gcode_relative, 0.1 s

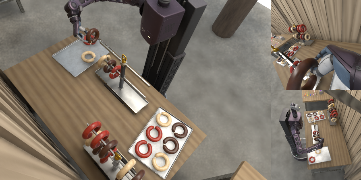R 414 -171 292, -53 66 -54, 83 52 -18, 11, tips 10 21 104, 13 53 105, 5 38 52, -8 36 47, -18 35 43. Base. Camera 693 633 1158, -35 -37 -86, -85 52 12

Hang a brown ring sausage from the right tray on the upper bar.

G91 G1 X-0.2 Y3.8 Z1.4 A0.7 B2.0 C-0.4 S0.0
